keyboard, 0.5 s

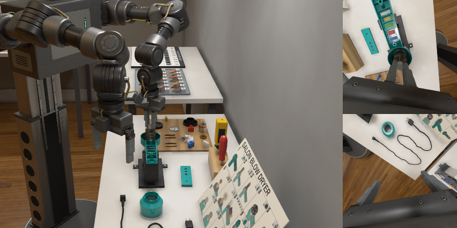R -145 550 922, 0 100 0, 80 0 -60, 110. L -66 700 1382, 1 100 0, -90 1 43, 16. Base. Camera 900, 1 43 90, 100 -2 0

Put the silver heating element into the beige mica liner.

L> f63 x6
